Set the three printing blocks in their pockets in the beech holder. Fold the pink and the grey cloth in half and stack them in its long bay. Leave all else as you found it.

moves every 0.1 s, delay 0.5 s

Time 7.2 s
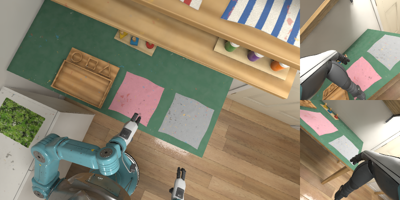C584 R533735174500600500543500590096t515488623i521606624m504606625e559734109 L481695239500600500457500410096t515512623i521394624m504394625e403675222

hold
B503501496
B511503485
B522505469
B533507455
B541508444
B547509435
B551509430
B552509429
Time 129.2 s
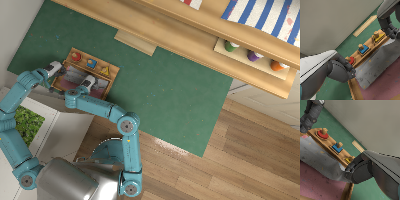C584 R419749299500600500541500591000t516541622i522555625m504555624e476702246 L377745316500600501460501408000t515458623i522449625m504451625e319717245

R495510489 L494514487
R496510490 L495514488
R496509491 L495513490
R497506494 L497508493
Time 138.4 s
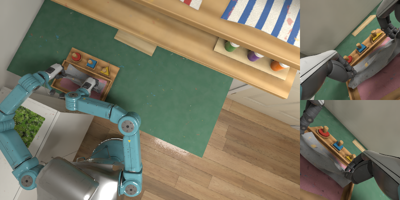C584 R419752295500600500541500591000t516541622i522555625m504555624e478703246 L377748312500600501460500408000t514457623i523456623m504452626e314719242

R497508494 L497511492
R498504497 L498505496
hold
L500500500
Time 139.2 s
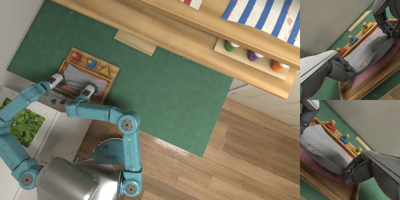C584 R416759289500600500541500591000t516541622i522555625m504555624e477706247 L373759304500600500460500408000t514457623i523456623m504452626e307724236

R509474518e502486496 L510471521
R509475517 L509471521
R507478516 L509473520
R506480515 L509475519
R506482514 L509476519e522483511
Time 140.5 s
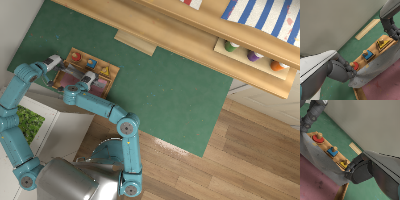C584 R423739304500600500541500591000t516541622i522555625m504555624e476698245 L382735323500600500460500409000t514457623i523457623m504452626e329711249

R500509501 L501512502
R499510497 L499513497
R497511494 L497513494
R495510490 L495513489
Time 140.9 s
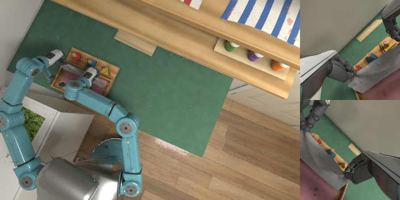C584 R424739308500600500541500591000t516541622i522555625m504555624e476699245 L384734329500600500460500409000t514457623i523457623m504452626e335710251

R494510486e503500500 L492512485
R493510484e503498499 L492512483
R493511484 L493514483
R493512485 L493514484
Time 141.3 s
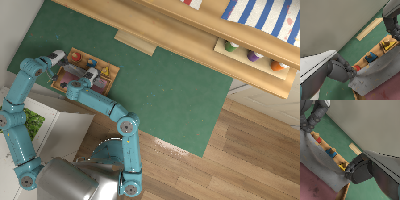C584 R424743307500600500541500591000t516541622i522555625m504555624e477701246 L384740329500600500460500409000t514457623i523457623m504452626e333713251

R494513485 L493515485
R494513485 L493516485
R493513485 L494516486
R493513486 L494516488e487505492
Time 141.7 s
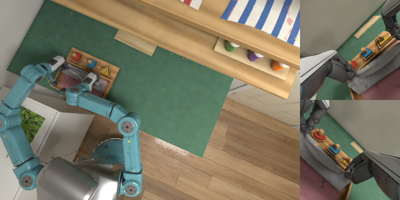C584 R421748301500600501541500591000t516541622i522555625m504555624e477701246 L381745322500600501460500408000t514457623i523457623m504452626e324717248

R494513487 L495515489e489504493
R495513488 L496514490e490505494
R495512489 L496513492e492505495
R497507494 L497509496
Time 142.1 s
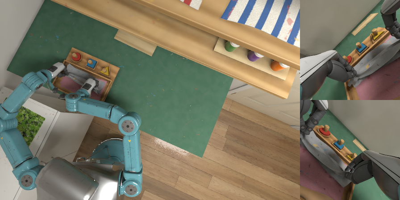C584 R418753294500600500541500591000t516541622i522555625m504555624e478703246 L378752315500600501460500408000t514457623i523457623m504452626e318721244

R499502498
hold
hold
hold
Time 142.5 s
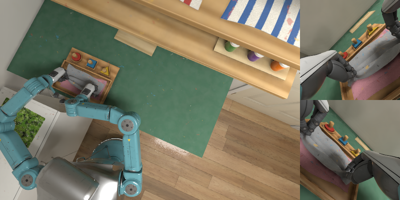C584 R416759289500600500541500591000t516541622i522555625m504555624e477706247 L377758311500600500460500409000t514457623i523457623m504452626e313723241

Lt503484494
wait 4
R499501498 L500501498
R499502497 L499502496
R498502497 L498503496
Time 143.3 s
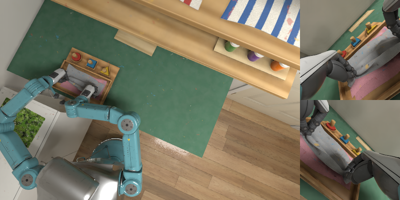C584 R416759289500600500541500591000t516541622i522555625m504555624e477706247 L376759311500600500460500409000t514457623i523456623m504452626e313723241

R498502497 L498503496
hold
R500501499 L499501499
hold
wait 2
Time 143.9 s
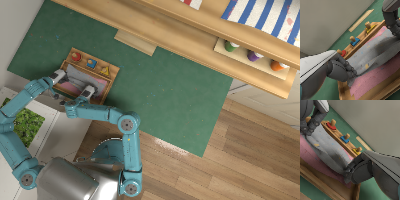C584 R415760288500600500541500591000t516541622i522555625m504555624e476706247 L376759310500600500460500408000t514457623i523456623m504452626e312723240

Rt501512496 Li497507497
R499499499t501507497i499494497m500499499 L500499500t503492496i498501499m500501497
R499499498t500497500i499502499m500504500 L500498499t502508500i499488502m500490499
R498499496t500491502i500507500m500507501 Lt501517501i498478502m501485500
R497499494t500489502i500507501m500507501 L499498499t501521502i499481501m501481500
R496498491m500504501 L499498498t500514501i499486500m500487500
R496497489t500497501e496493498 L499496498t500505500m500494499
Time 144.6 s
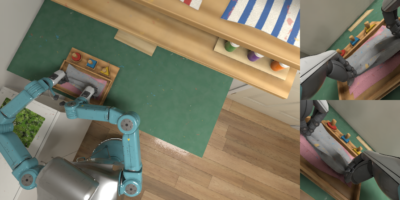C584 R415760287500600500541500591000t516541622i522555625m504555624e476706247 L375760309500600500460500409000t514457623i523456624m504451626e311724240

R495495489e497494498 L499494498m500499500
R496490492e497493498 L499490498
R497485494 L499487498
R499479497 L499481496
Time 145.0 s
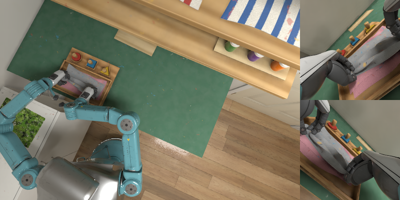C584 R414760285500600500541500591014t515533624i521561625m504562625e476706247 L375759309500600500460500408024t515473624i522435626m504433626e311723239

R500474498 L497475495
R502473495 L492473493
R504475493e504480492 L486475491e497496497
R505476491e505475491 L484475490e490490490
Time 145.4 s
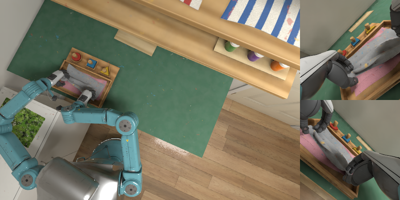C584 R412757281500600500541500591016t515531625i521562625m504562625e474702246 L375756308500600500460500408030t515476624i521431625m504430625e310722239

R505475491e505477490 L483476489e489486488
R505475490e505478489 L484475490e491489490
R505477491e504478488 L485478491e493492492
R504485495e503486492 L490486494
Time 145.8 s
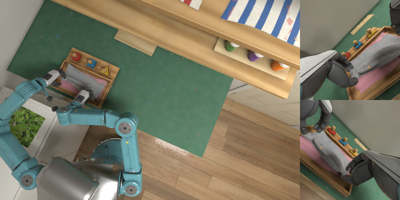C584 R413746279500600500541500591016t515531625i521562625m504562625e475696244 L373746305500600500460500409030t515476624i521431625m504430625e309719238

Re502495497
R500500500
hold
hold
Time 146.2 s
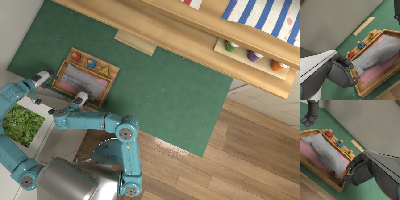C584 R415735275500600500541500591016t515531625i521562625m504562625e477686239 L366735301500600500460500409030t515476624i521431625m504430625e305714233

hold
hold
hold
L501500500
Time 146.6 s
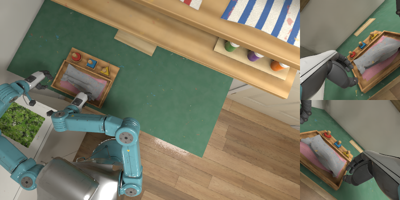C584 R416733274500600500541500591016t515531625i521562625m504562625e478685238 L364733300500600500460500409030t515476624i521431625m504430625e305713233

hold
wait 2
L512511511t500495500i500505500m500505500
L524522521
L530528526i500505500m500505500
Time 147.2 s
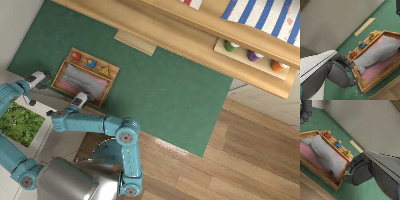C584 R415733274500600500541500591016t515531625i521562625m504562625e478685238 L364733300500600500460500409030t515476624i521431625m504430625e305713233

L530527526t500496500i500504500m500505500
L530527526t500501500i500501500m500501500
L529527525t500495499i500503499m500502499
L522526519t500499500i500501500m500501500
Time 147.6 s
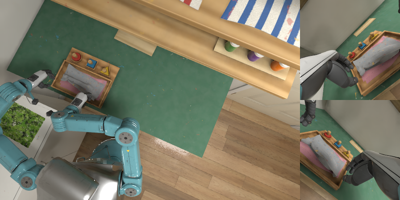C584 R415733274500600500541500591016t515531625i521562625m504562625e478685238 L369737304500600500459500409023t515472624i521435625m504434626e309715237

L512525511t500497499i500502499m500502499
L505523505t501492498i499506499m500504499
L502521501t501485495i499510497m500506498e498507499
L500516500i499509497
